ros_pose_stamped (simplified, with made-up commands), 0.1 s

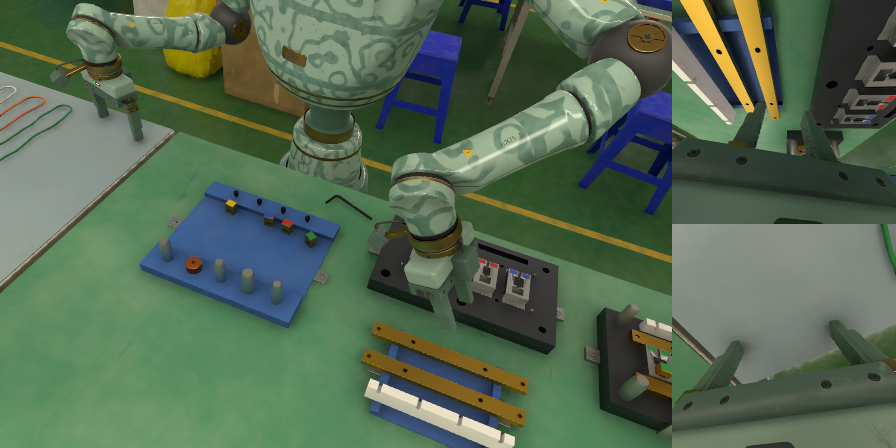R 359 -310 14, 0 0 -100, 0 -100 0, 110. L 362 498 99, -7 48 -87, -100 -1 7, 46. Base. Camera 794 529 644, -59 -35 -73, -60 80 11
right_pose: {position: {x: 0.3590, y: -0.3101, z: 0.0136}, orientation: {x: 1.000, y: 0.000, z: 0.000, w: 0.000}}
right_gripper: {position: 0.1100}
left_pose: {position: {x: 0.3617, y: 0.4979, z: 0.0985}, orientation: {x: -0.683, y: 0.686, z: 0.203, w: 0.150}}
left_gripper: {position: 0.0458}
base: {forward: 0.0000, left: 0.0000, turn_left: 0.000}

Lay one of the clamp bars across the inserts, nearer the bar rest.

right_pose: {position: {x: 0.3590, y: -0.3101, z: 0.0135}, orientation: {x: 1.000, y: 0.000, z: 0.000, w: 0.000}}
left_pose: {position: {x: 0.3816, y: 0.5155, z: 0.0847}, orientation: {x: -0.750, y: 0.593, z: 0.234, w: 0.176}}
left_gripper: {position: 0.0456}
base: {forward: 0.0001, left: -0.0001, turn_left: 0.000}
